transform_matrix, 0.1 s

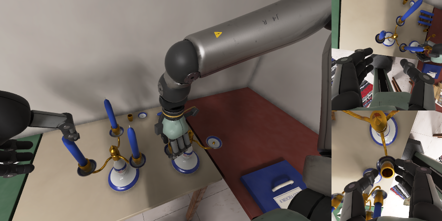R 399 -143 209, 0 1 -100, -96 -29 0, 38, tips 0 -29 145, 23 27 147, 0 27 147, -23 27 146. L 351 121 402, 32 -13 -94, 9 -98 17, 64, tips 0 42 145, 23 -40 147, 0 -40 147, -23 -40 147. Base. Camera 133 -28 621, 71 -26 -66, -34 -94 0
right matrix: 0.292 -0.956 -0.004 0.399 -0.956 -0.292 0.011 -0.143 -0.012 0.001 -1.000 0.209; gripper: 0.038; thumb: 0.000 -0.029 0.145; index: 0.023 0.027 0.147; middle: 0.000 0.027 0.147; ring: -0.023 0.027 0.146
left matrix: 0.943 0.094 0.318 0.351 0.142 -0.981 -0.129 0.121 0.300 0.167 -0.939 0.402; gripper: 0.064; thumb: 0.000 0.042 0.145; index: 0.023 -0.040 0.147; middle: 0.000 -0.040 0.147; ring: -0.023 -0.040 0.147
base: 0.000 0.000 0.000

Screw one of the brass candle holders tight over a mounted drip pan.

right matrix: 0.703 -0.711 -0.001 0.396 -0.711 -0.703 0.011 -0.144 -0.009 -0.007 -1.000 0.209; gripper: 0.039; middle: 0.000 0.028 0.147
left matrix: 0.943 0.094 0.318 0.351 0.142 -0.981 -0.130 0.121 0.300 0.167 -0.939 0.402; middle: 0.000 -0.041 0.147; ring: -0.023 -0.039 0.147
